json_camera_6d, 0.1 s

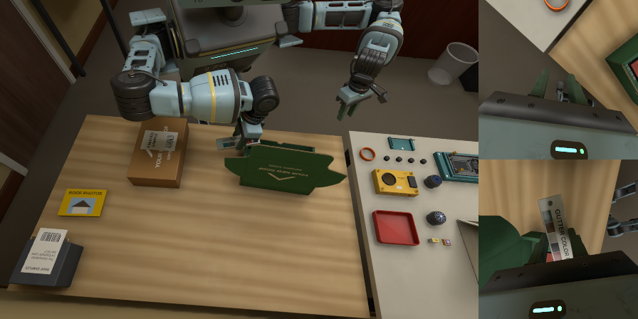R -4 -62 797, -32 50 81, -20 -87 45, 39. L 379 -159 880, 1 58 81, -90 37 -25, 36. Base. Camera 805, 5 -47 -88
{"right": {"position": [-0.004, -0.062, 0.797], "rotation": [-0.926, 0.019, -0.378, -0.203, -0.867, 0.455], "gripper": 0.039}, "left": {"position": [0.379, -0.159, 0.880], "rotation": [0.443, 0.727, -0.524, -0.896, 0.368, -0.248], "gripper": 0.036}, "base": [0.000, 0.000, 0.000]}

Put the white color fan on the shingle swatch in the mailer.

{"right": {"position": [0.056, -0.047, 0.795], "rotation": [-0.946, -0.150, -0.287, -0.004, -0.881, 0.474], "gripper": 0.032}, "left": {"position": [0.379, -0.159, 0.879], "rotation": [0.443, 0.727, -0.524, -0.896, 0.367, -0.249], "gripper": 0.036}, "base": [0.000, 0.000, 0.000]}
